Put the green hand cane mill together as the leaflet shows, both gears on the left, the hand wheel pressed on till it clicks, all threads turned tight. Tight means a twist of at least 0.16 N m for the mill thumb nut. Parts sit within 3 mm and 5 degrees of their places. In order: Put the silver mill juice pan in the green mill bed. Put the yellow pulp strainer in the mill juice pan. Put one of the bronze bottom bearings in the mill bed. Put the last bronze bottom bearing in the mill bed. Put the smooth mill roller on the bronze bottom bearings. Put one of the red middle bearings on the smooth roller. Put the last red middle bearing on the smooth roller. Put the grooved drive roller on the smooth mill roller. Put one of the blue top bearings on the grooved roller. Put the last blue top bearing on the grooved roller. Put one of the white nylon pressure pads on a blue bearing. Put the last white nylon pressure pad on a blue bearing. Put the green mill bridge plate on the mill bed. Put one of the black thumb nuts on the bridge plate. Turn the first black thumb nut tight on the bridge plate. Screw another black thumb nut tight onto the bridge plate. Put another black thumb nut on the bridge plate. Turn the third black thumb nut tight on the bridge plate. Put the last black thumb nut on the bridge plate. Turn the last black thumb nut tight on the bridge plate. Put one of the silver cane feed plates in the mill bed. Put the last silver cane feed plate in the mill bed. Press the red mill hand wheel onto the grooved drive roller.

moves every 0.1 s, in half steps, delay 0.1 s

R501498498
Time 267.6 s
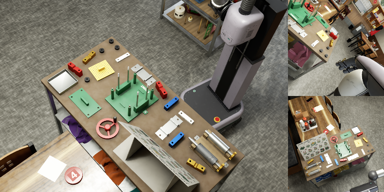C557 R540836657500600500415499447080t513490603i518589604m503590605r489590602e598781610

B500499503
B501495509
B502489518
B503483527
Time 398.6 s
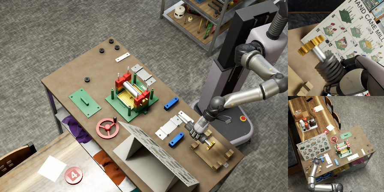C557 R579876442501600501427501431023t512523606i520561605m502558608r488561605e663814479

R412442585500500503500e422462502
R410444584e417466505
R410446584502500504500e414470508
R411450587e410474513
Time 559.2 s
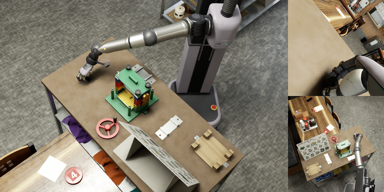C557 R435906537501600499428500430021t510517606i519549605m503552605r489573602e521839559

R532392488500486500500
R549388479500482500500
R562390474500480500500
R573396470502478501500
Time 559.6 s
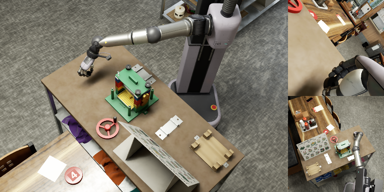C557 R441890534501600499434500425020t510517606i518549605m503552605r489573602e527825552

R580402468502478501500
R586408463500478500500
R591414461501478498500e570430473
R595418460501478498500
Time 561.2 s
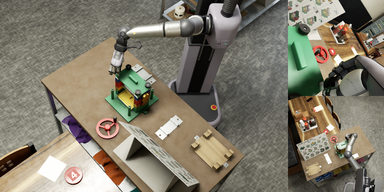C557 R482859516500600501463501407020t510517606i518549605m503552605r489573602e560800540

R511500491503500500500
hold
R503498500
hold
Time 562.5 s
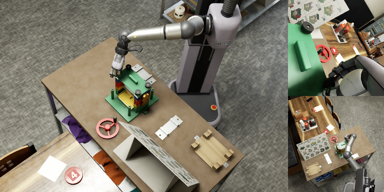C557 R482862515500600503463502407020t509517606i518549605m503552605r489573602e561802538

hold
R504502501499500502500
R503508503
R502508501497500500500
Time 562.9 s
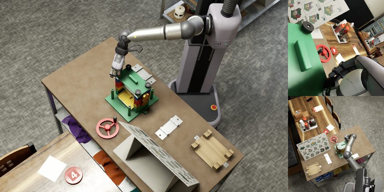C557 R482863515500600502463502407020t509518606i518548605m503553605r489573602e561801538

hold
hold
hold
R500504497497500500500t502505499i500502500m500499499
R502506491t500499500i500499500m500499500
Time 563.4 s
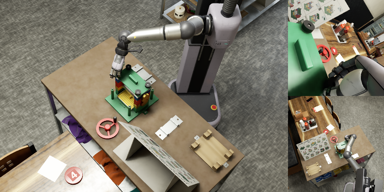C557 R482864515500600501463501407021t509517606i519549605m502553606r489573602e560802538

R518506476t500499500i500501500m500501500r500502500
R538506461497500500500t500499500i500502500m500502500r500503500
R560502472t501499500i500505500m500504500r500505500
R568500500t502497499i500509501m500508500r500508500
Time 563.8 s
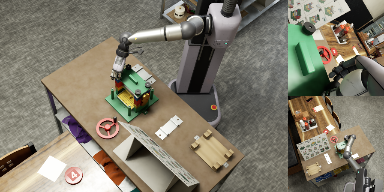C557 R486865511500600500463500407026t509514606i519550605m502555606r489575602e565801536

R540496537t502497499i500510501m501508500r500508500
R498496558t503500499i499508501r500503500
R444498563t502503499i499505500r501498500
R411500553r501495500
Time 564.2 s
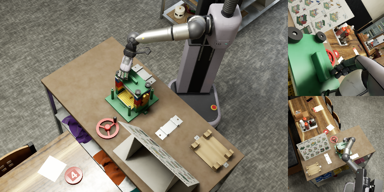C557 R491864517500600499463499407036t512513605i518561606m503563606r489582602e566799538

R402500529t498500500r500494500
R411502509m499492499r500494500
R453500478m499495499r500493500
R506498450r500493500
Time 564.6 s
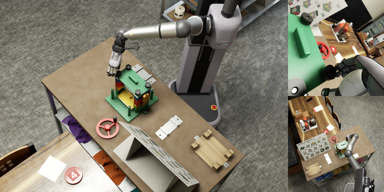C557 R475865520501600500463500407035t512516605i518563605m504563606r489575602e552803541

R562496437r500493500
R595496444m500501500r500493500
R603498472t505502500r500494500
R593498495t511510500e575472495
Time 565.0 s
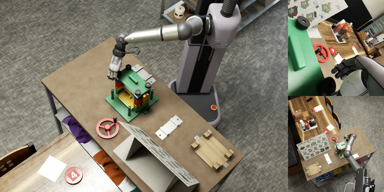C557 R484865512500600500462500407042t506508605i518563605m503562605r490566602e564802537

R547500532
R496498557t501501500
R443498564
R412498554
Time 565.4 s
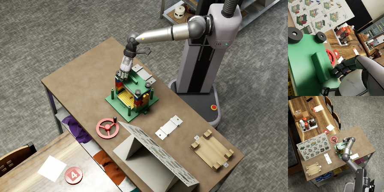C557 R491865516500600499463499407034t513516605i518563605m503563605r490564602e566798539

R399500532
R412500511m499494499r499492499
R454500480m500495499r500498500
R507498448m500499500
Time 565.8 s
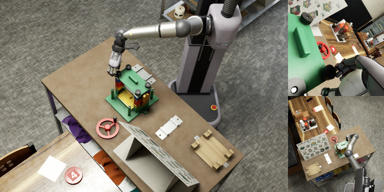C557 R475865520500600500463500407035t513516605i518563605m503563605r489562602e552803541

R560496436r500501500
R595498444
R603498472
R593496495t510511500
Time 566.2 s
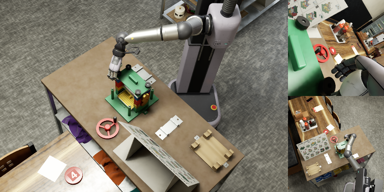C557 R484865512500600500463500407042t507508605i518563605m503563605r489563602e564801537

R547498532
R496498557t501502500
R443500564t499500500
R411500555t499499500
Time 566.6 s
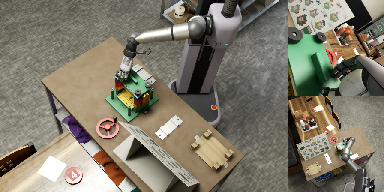C557 R491865516500600499463499407033t514517604i518563605m503563605r490564602e566799538

R401500534
R412500511m499494499r499493499
R454500480r500498500
R506496447
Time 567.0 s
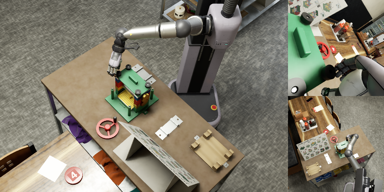C557 R475865520500600500463500407034t513516604i518563605m503563606r489563602e552803541

R560496436e551494477
R595498444e580480476
R603498472
R593496495t511511501
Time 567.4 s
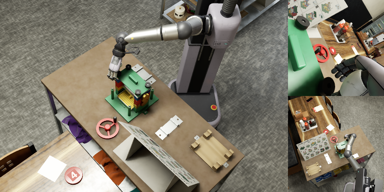C557 R484865512500600500463500407042t506508604i518563605m503562605r489563602e564801537

R548500530t504506500
R497500556t501502500
R443500564
R411498555t499499500
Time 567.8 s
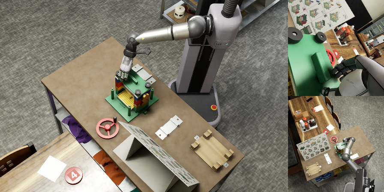C557 R491865516500600499463499407033t513517604i518563605m503562605r490563602e565798539

R401500534
R410500513r499493499
R454500480r500499500
R504496449
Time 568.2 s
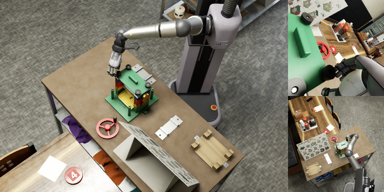C557 R475865520500600500463500407034t512516605i518563605m503563605r489562602e552803542

R560496436
R595498444
R604498470t504502500
R593496495t512510501
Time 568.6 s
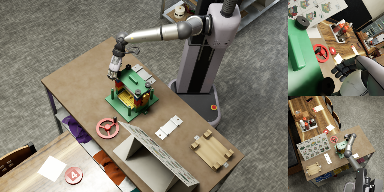C557 R484865512500600500463500407042t506507604i518563605m503562605r490563602e564801537

R548498530t505506500
R496500557t501502500
R444500566
R411500555
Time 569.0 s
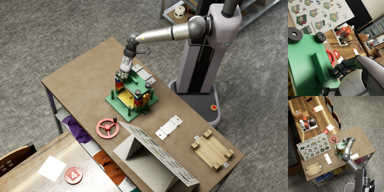C557 R491865516500600499463499407033t513516605i518563605m503562605r490564602e566798539

R401500534
R412500511r499493499
R454500480r500498500
R506496447
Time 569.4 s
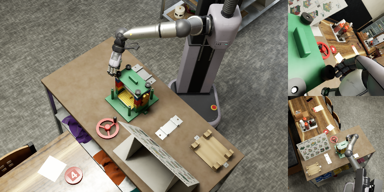C557 R475865520500600500463500407034t513516605i518563605m503563605r489563602e552803541

R560496436r500501500e551492477
R594498446
R603498472
R595496494t512510501
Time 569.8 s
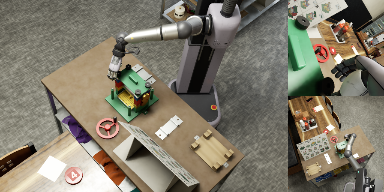C557 R484865512500600500462500407042t506508604i518563605m503562605r489563602e564800538

R548500527t505506500
R496500554t501501500
R443498561t499500500
R412498554
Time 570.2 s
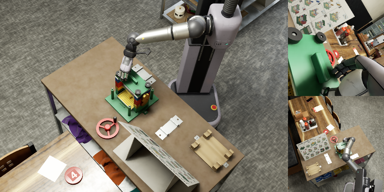C557 R491865516500600499463499407033t514516605i518563605m503562605r490564602e565798539

R409500527r499495499
R424500506r500494499
R454498495r500498500
R484496491
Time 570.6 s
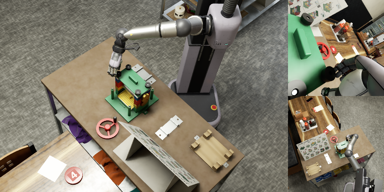C557 R476865519500600500463500407034t513516605i518563605m503563605r490562602e553802542

Rr500501500
hold
R502498501500500500500
R503500497
